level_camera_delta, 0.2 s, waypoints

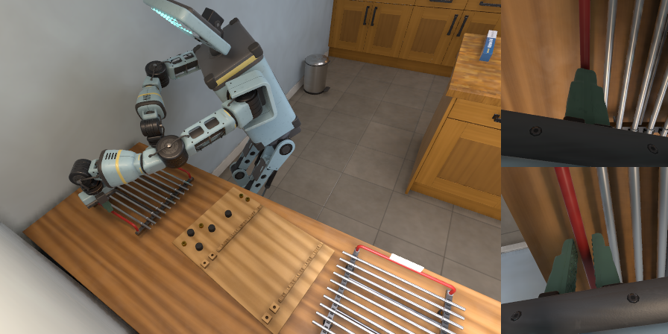R -462 887 927, 0 100 0, -54 0 -84, 18. L -625 860 658, 0 100 0, 72 0 70, 0. Base. Camera 1754, -5 71 70, 100 8 0

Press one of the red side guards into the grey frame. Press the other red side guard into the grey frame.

R500499500500500500506 L500500500 B500500500
